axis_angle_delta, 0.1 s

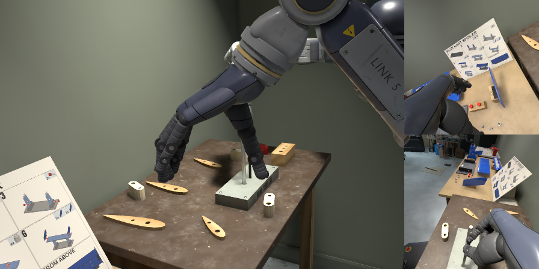R 371 -124 210, -41 21 -89, 45 89 0, 0, tips 15 36 124, 16 54 126, 6 43 67, -9 40 59, -20 38 54. L 339 486 323, 0 0 -100, -100 0 0, 96, tips 15 12 123, 21 -106 124, 4 -106 125, -13 -107 122, -28 -104 102. Base. Camera 242 918 509, 24 -92 -30, -97 -23 -6

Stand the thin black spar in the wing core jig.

right position: 0.0 0.0 -0.6; gripper: 0.1; thumb: 0.1 1.1 -0.4; index: 0.2 -1.1 -0.4; middle: 0.0 0.0 0.0; ring: 0.0 0.0 0.0; little: 0.1 0.0 0.0
left position: 0.0 0.0 0.0; rotation: 0.62 -0.78 0.05 0.1
base: 0.0 0.0 0.0
